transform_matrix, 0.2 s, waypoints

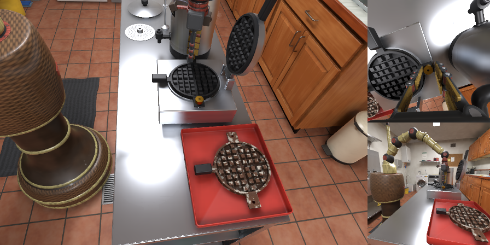R 702 -203 925, 0 0 -100, 56 83 1, 39. Camera 361 -826 1445, 29 51 -81, 92 -39 8
matrix: -0.831 0.556 0.003 0.702 0.556 0.831 0.005 -0.203 0.000 0.006 -1.000 0.925; gripper: 0.039

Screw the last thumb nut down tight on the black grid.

matrix: -0.832 0.555 0.003 0.703 0.555 0.832 0.005 -0.203 0.000 0.006 -1.000 0.937
